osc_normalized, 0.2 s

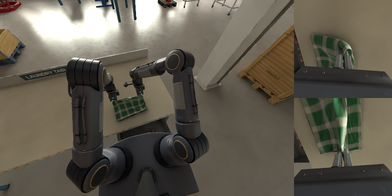R 489 -45 896, -15 -1 -99, 99 8 -15, 5. L 475 145 898, -14 -1 -99, 99 7 -14, 4. Base. Head -12 57. Camera 42 -14 1568, 53 -11 -84, -20 -98 0

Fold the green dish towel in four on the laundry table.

[-0.022, -0.008, 0.036, 0.000, 0.000, 0.000, 0.91, -0.022, -0.005, 0.036, -0.005, -0.015, 0.000, 1.00, 0.000, 0.000, 0.000, 0.000, 0.000]
